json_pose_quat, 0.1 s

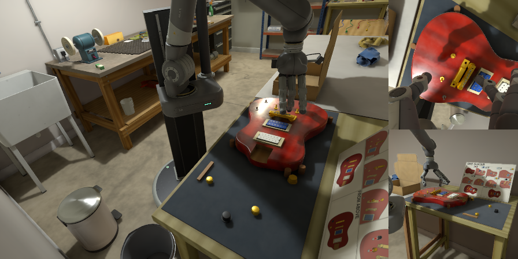R 354 356 971, 5 0 -100, 90 -43 5, 103, tips 0 -63 177, 30 125 157, 0 63 179, -30 123 159. Base. Camera 995 -121 1386, -81 13 -58, 24 96 -11
{"arm": {"position": [0.354, 0.356, 0.971], "rotation": [0.015, 0.844, 0.536, 0.021], "gripper": 0.103, "thumb": [0.000, -0.063, 0.177], "index": [0.030, 0.125, 0.157], "middle": [0.000, 0.063, 0.179], "ring": [-0.030, 0.123, 0.159]}, "base": [0.000, 0.000, 0.000]}

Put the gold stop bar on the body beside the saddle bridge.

{"arm": {"position": [0.356, 0.353, 0.971], "rotation": [0.013, 0.799, 0.601, 0.028], "gripper": 0.112, "thumb": [0.000, -0.068, 0.176], "index": [0.030, 0.124, 0.157], "middle": [0.000, 0.067, 0.178], "ring": [-0.030, 0.125, 0.157]}}
